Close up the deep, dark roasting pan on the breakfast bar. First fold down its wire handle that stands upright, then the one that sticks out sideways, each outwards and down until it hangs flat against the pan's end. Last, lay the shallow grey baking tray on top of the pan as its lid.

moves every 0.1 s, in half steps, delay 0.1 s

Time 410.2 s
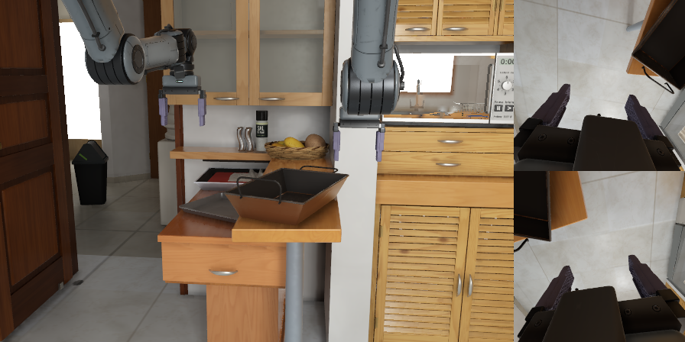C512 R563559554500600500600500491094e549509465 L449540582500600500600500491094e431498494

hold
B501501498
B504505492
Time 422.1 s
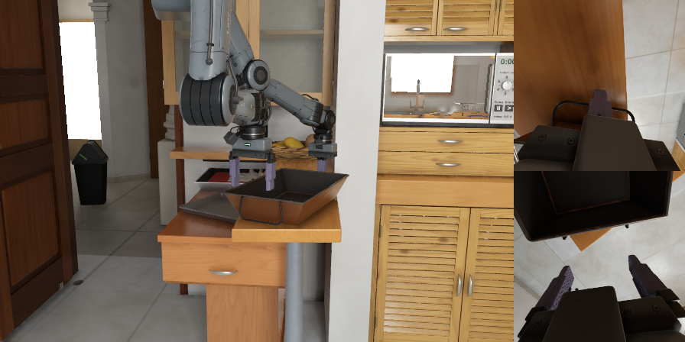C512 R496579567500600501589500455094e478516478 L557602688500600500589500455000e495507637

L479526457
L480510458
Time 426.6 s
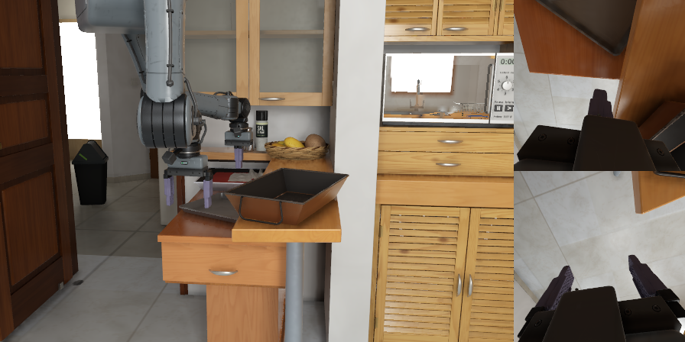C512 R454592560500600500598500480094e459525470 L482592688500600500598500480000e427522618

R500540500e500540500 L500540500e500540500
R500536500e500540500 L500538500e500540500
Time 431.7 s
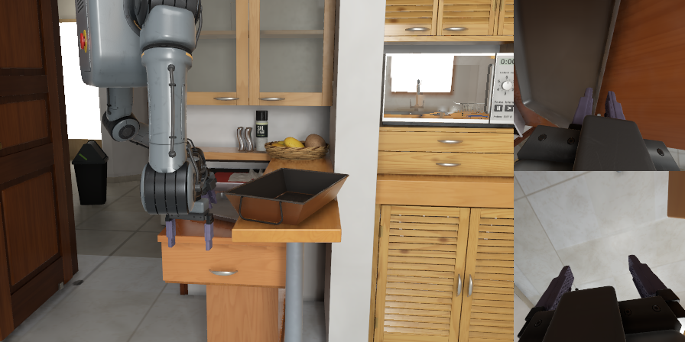C512 R454619560500600500598500480094e459556470 L453635719523591534449541424024e390544640

L516548520
L517554523
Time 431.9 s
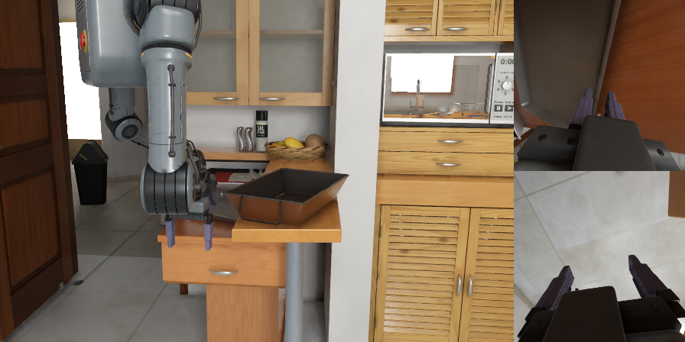C512 R454619560500600500598500480094e459556470 L454638720523591534449541424024e393544641

L516552520501500502488
L513542517
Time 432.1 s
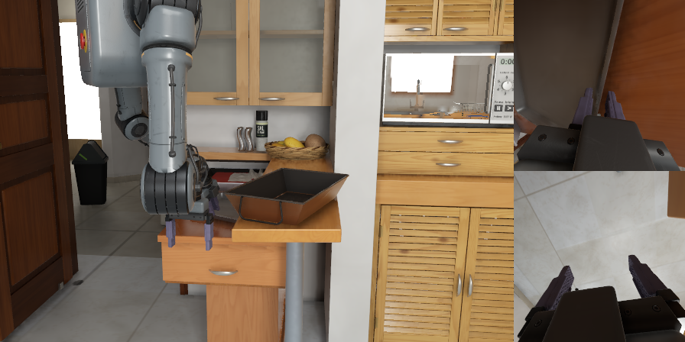C512 R454619560500600500598500480094e459556470 L455644723523591533449541424024e401543644

L505528509
L501512504
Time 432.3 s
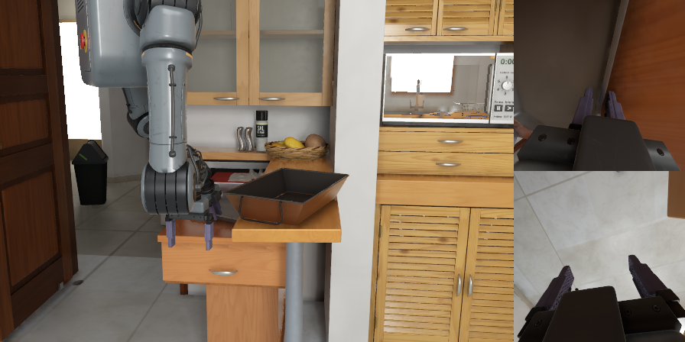C512 R455619560500600500598500480094e459556470 L457649725523591534448541425024e410541648

L498508501
L503504507504500499486
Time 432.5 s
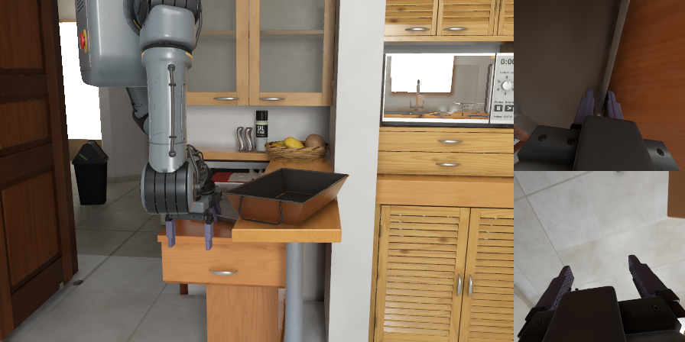C512 R454619560500600500598500480094e459556470 L457650724522592532448539424014e412540648

hold
hold
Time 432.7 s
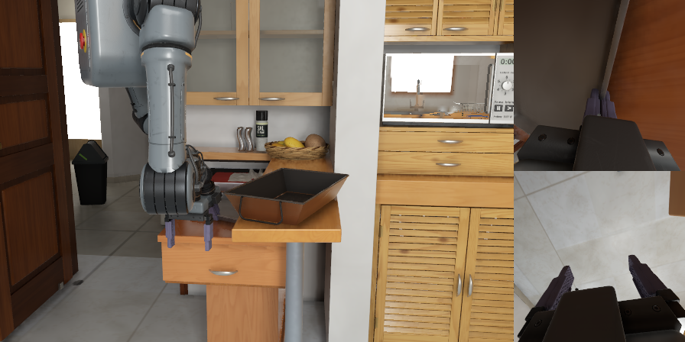C512 R454619560500600500598500480094e459556470 L457650725522592533448540424003e413540649

hold
L499496498
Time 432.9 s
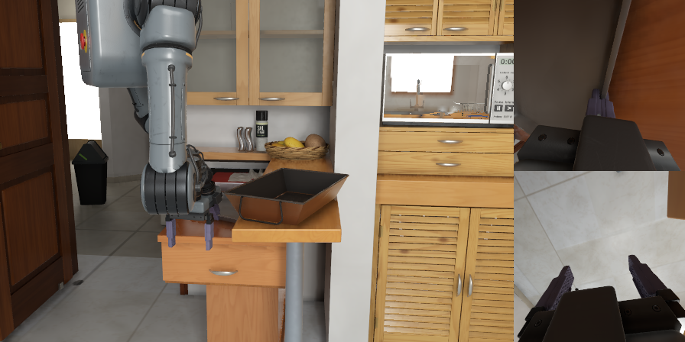C512 R454619560500600500598500480094e459556470 L457650726522592533448540424002e413540649

L499484498
L498472501
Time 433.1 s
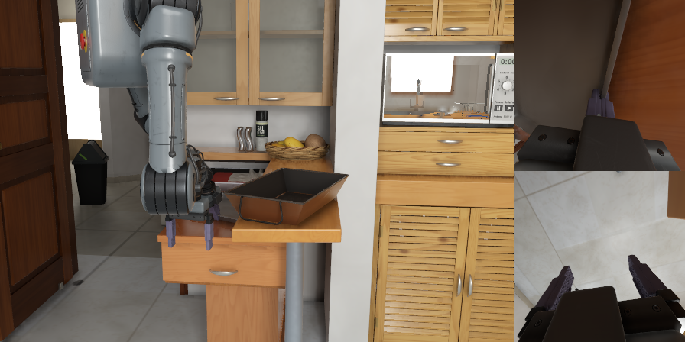C512 R455619560500600500598500480094e459556470 L457650725522592533448540424002e412540649

L500470504
L502474506
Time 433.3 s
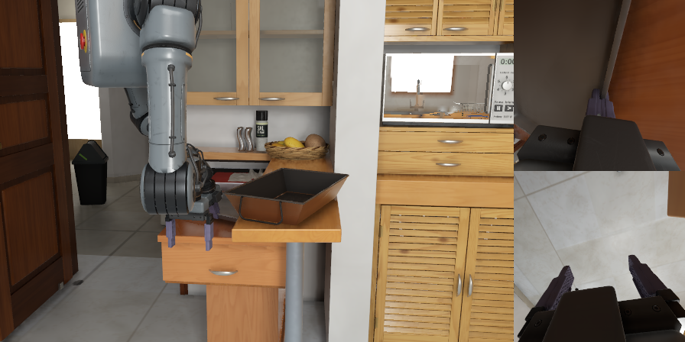C512 R454619560500600500598500480094e459556470 L457648725521592532448538424002e409541648

L501486504
hold
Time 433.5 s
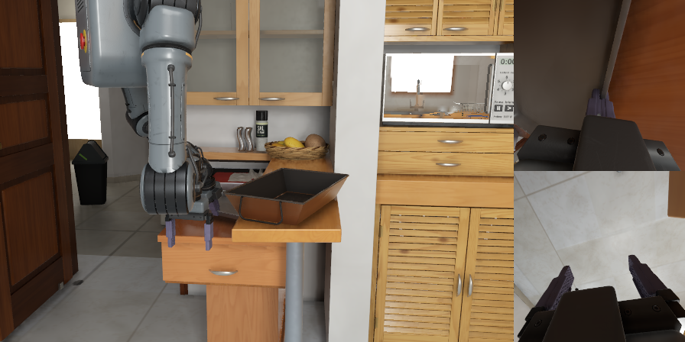C512 R454619560500600500598500480094e459556470 L457645725521592532448538424002e406542647

L501496504
L501496504505500496500
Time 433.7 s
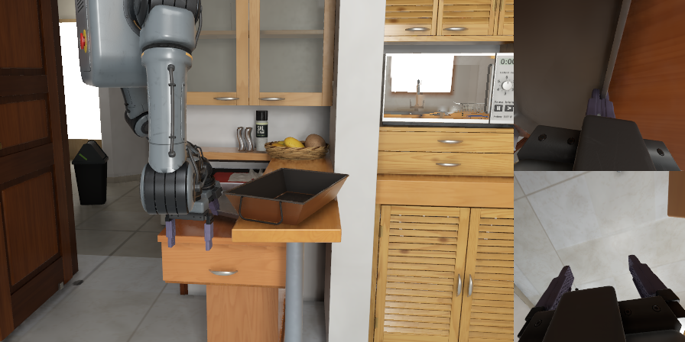C512 R454619560500600500598500480094e459556470 L457645725521592532448538424002e406541647

hold
L501498502505500496500
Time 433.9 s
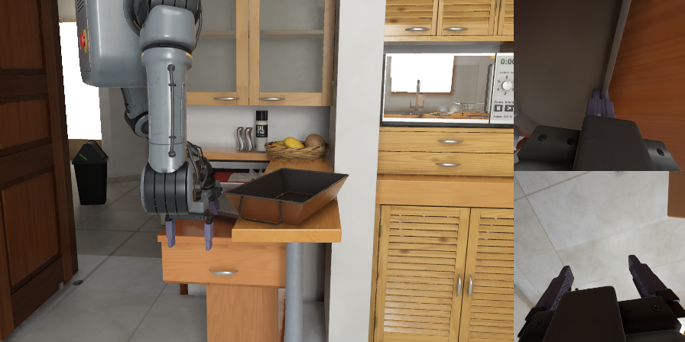C512 R454619560500600500598500480094e459556470 L457645725522592532448539424002e405542647

hold
hold
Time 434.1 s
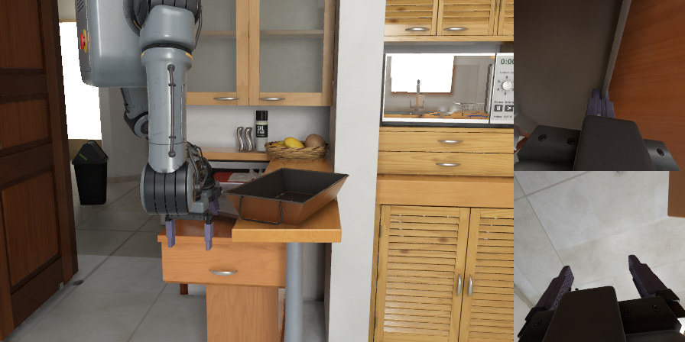C512 R454619560500600500598500480094e459556470 L457645725522592533448539424002e405542647

L501496504506500498500
L497496503
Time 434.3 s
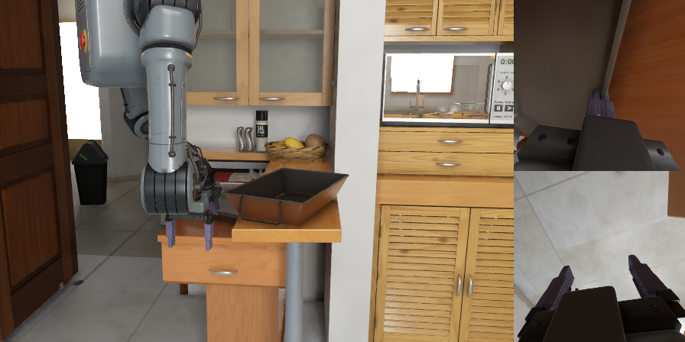C512 R454619560500600500598500480094e459556470 L457645725522592533448540424002e405542647

L475494503
L451488506
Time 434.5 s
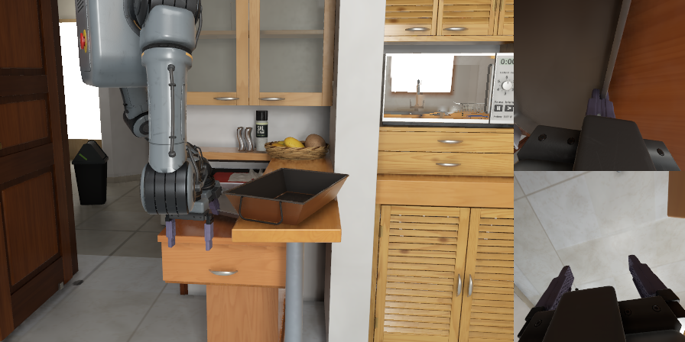C512 R454619560500600500598500480094e459556470 L457645725522592533448540425002e404542647

L422484508
L405482509
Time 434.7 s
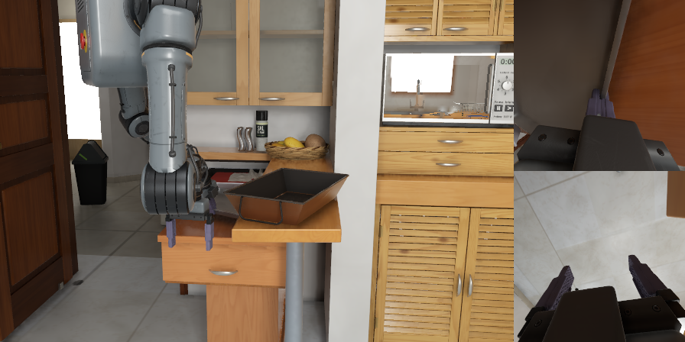C512 R455619560500600500598500480094e459556470 L452644725522592533448540425002e399542646

L396480508505500496500e425492488
L394478508e429490487
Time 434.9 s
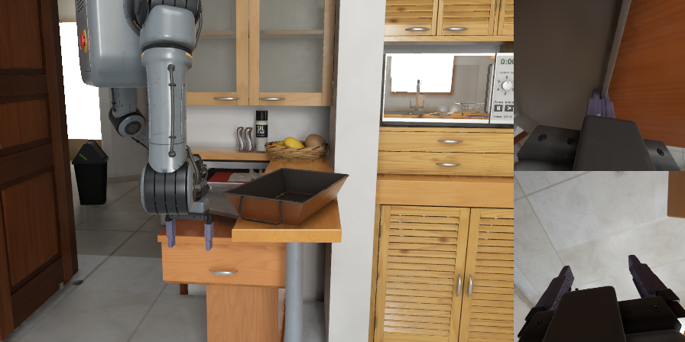C512 R454619560500600500598500480094e459556470 L441642726523591533448540425002e391541645

L392480509e432486490
L394478508e433484492
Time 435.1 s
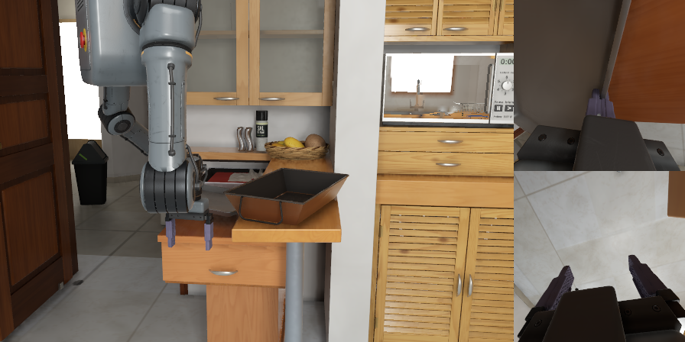C512 R454619560500600500598500480094e459555470 L429640727524591534448541425002e383539644

L397470505506498498500e431482488
L404458500506500498500e427478483
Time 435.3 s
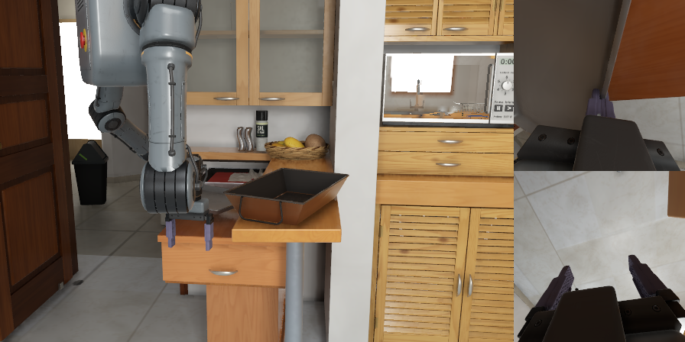C512 R454619560500600500598500480094e459556470 L418638727524591534448541425002e376537643

L423436489504508499500e421470477
L447414479504514499500
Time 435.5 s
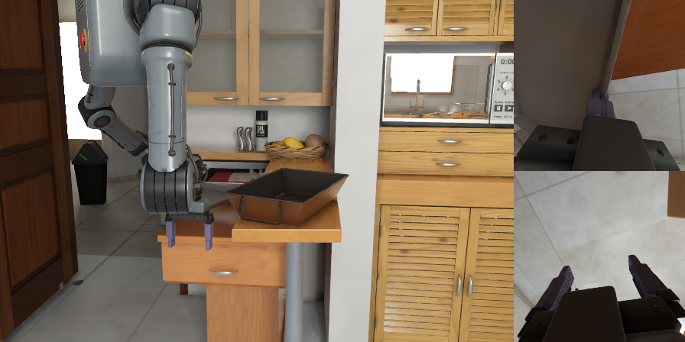C512 R454619560500600500598500480094e459556470 L407634727524591534448542425002e368534641

L467402474506518498500
L476398471504518499500
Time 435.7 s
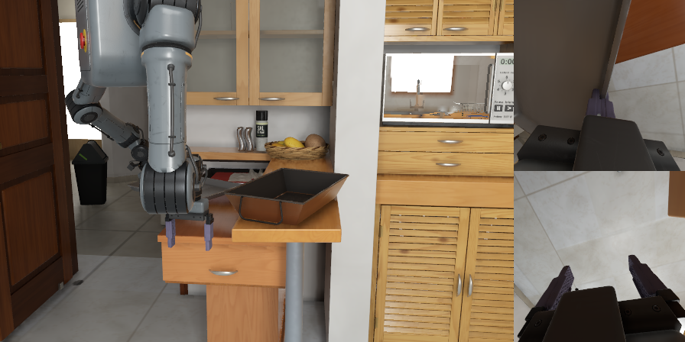C512 R454619560500600500598500480094e459556470 L400624725526591533444542428002e359529638

L478396470502518499500e441454475
L478396470504518499500e450460474
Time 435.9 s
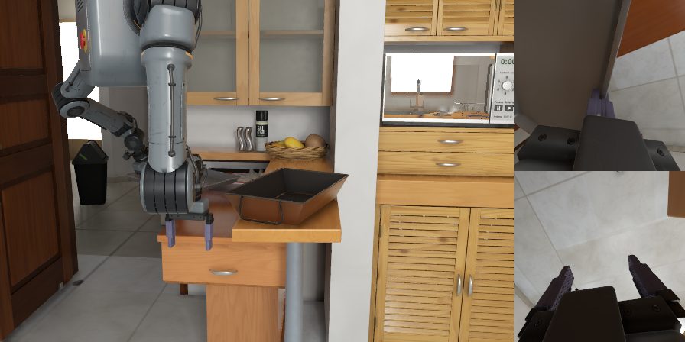C512 R454619560500600500598500480094e459556470 L397613721528591532439542433002e350524635

L477398468503518497500e454462470
L480400465503516497500e468480467
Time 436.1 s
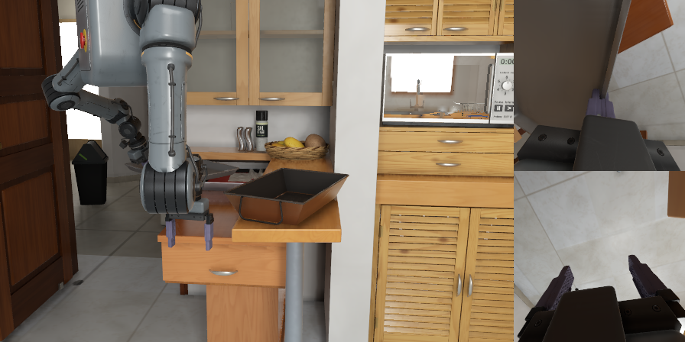C512 R454619560500600500598500480094e459556470 L395602718529591529434541438002e345519633

L495402459503518497500e477488468
L516410451503522497500e479484474
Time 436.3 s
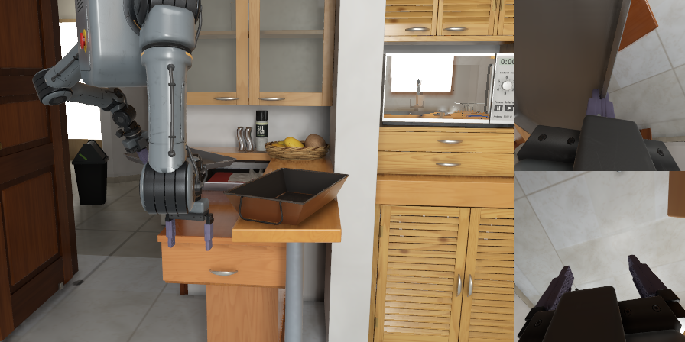C512 R454619560500600500598500480094e459556470 L393591714531591527430541442002e340515629

L547436444503528497500e486486486
L573464438503532497500e498498494
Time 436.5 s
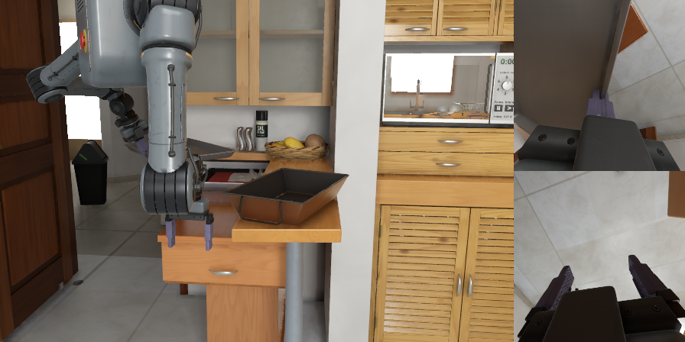C512 R454619560500600500598500480094e459556470 L394581708533591524425541449002e338513627

L590488438503530497500
L596500442503526497500
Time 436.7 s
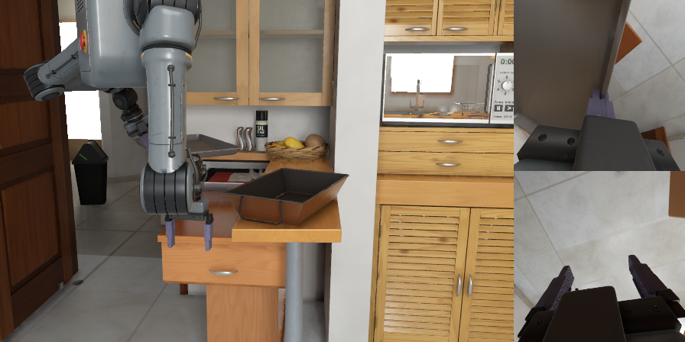C512 R454619560500600500598500480094e459556470 L401577701535591520419541458002e337512626

L596504442502526495500
L596502444502528495500
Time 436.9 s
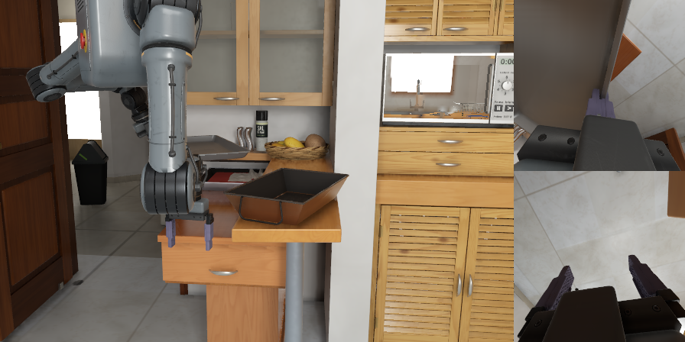C512 R454619560500600500598500480094e459556470 L411578694537592517415540467002e338513628

L596502444500528496500e522498541
L596502444500526496500e525494548
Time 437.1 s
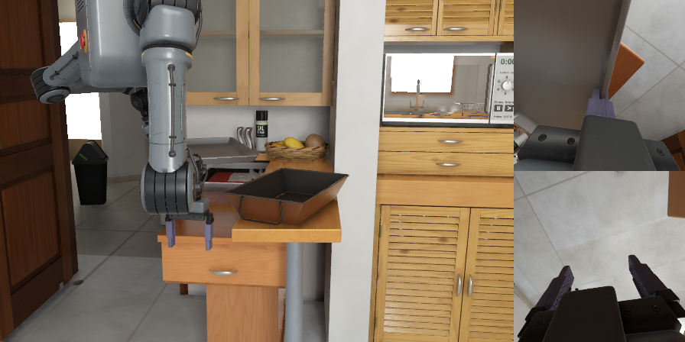C512 R454619560500600500598500480094e459556470 L422578688538591513412540476002e341514631

L594502443502526493500e532502545
L595502440502526493500e541510544
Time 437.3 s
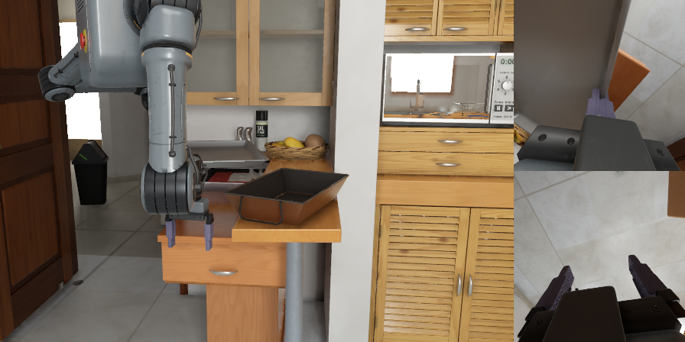C512 R454619560500600500598500480094e459556470 L432579682539592509409539486002e343513637

L595502440500528496500e552510551
R501500502 L596502444500528494500e559508554
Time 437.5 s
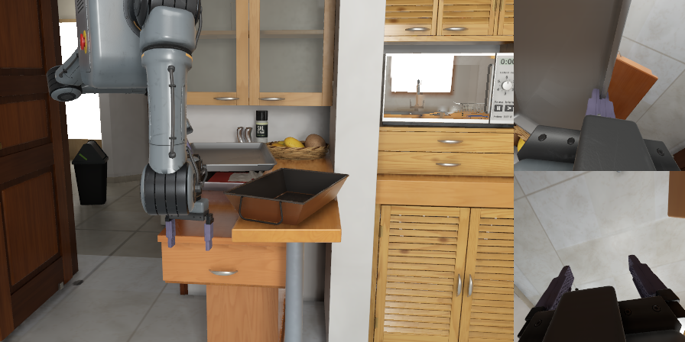C512 R454619560500600500598500480094e459556470 L442580675539592505408540495002e347513643

L596502444500526494500e564506555
L596502442500526494500e571510552
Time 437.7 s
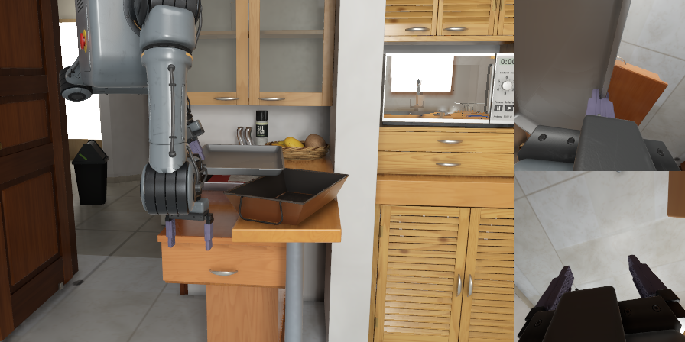C512 R454619560500600500598500480094e460556470 L453580668539592501408539505002e354514650

L596502442500526494500e579518545
L596502442498526494500e589534530
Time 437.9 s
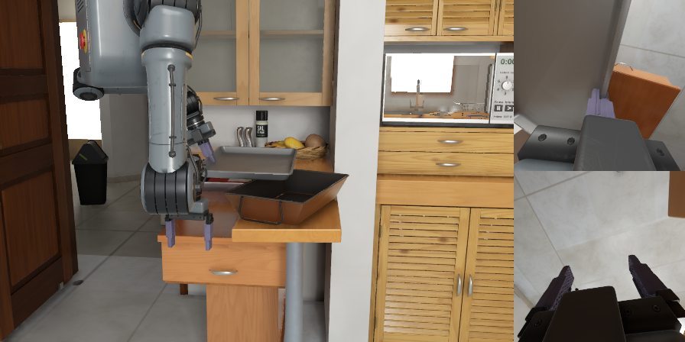C512 R454619560500600500598500480094e460556470 L463581662539592497409539514002e363514657

L597502439498526494500e595540519
L599500439497526493500e596530517
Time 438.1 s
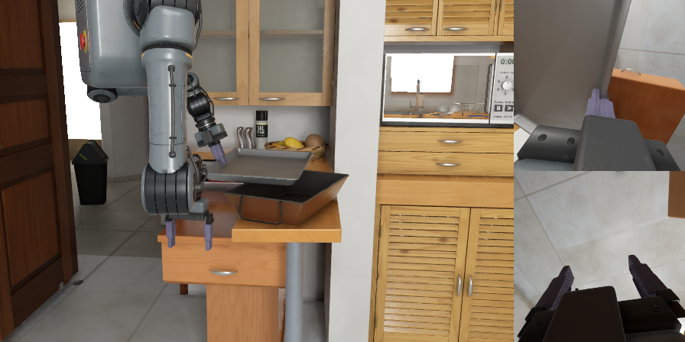C512 R454619560500600500598500480094e460556470 L472582655538592493411538523002e373517662

L590502444497524493500e589512520
L577502456498520494500e578510513
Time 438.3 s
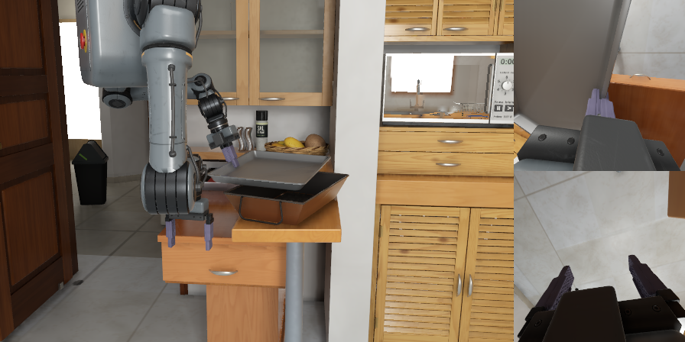C512 R454619560500600500598500480094e460556470 L483583648537592489414538532002e385521664

L552510469498514494500e552516497
L531518482498508494500e522516491
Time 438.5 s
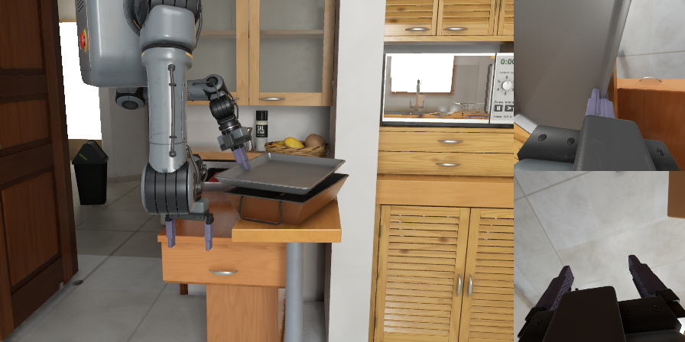C512 R454619560500600500598500480094e460556470 L491583643536592486417538540002e395522665

L512522491e503512490
L504520499
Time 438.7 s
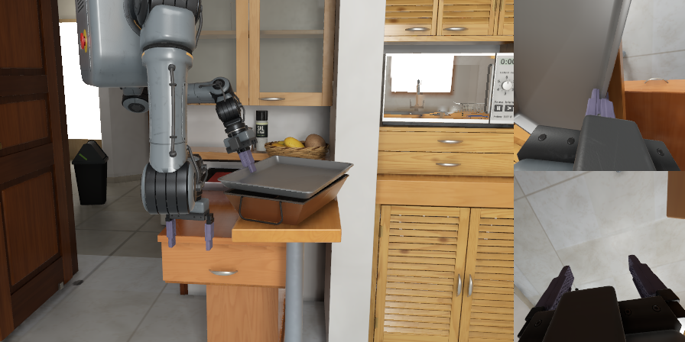C512 R455619560500600500598500480094e460556470 L495586641536592484418539543002e398524664

L501514502500500496500
hold
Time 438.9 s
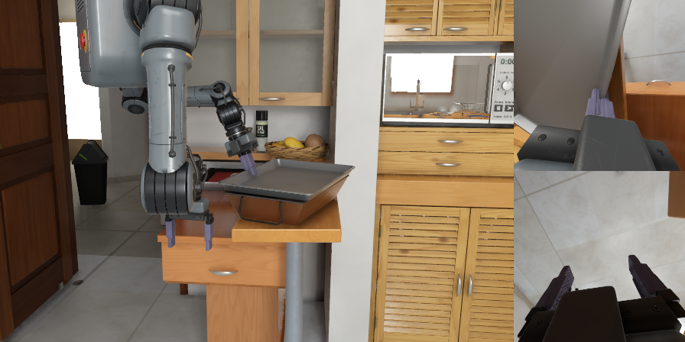C512 R454619560500600500598500480094e459556470 L495588640536592483419540542002e398525664

hold
L500498500503500497500
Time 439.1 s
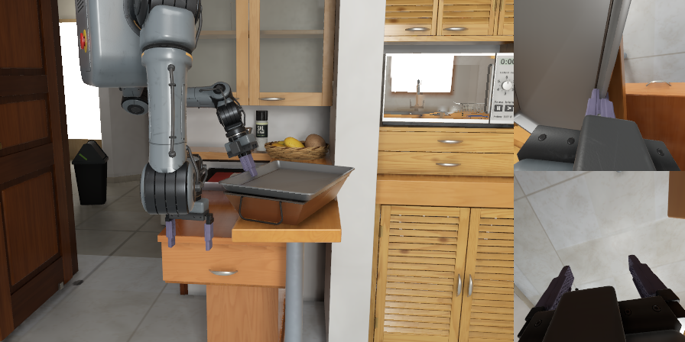C512 R454619560500600500598500480094e459556470 L495588640536592483418540542002e398525663

hold
hold
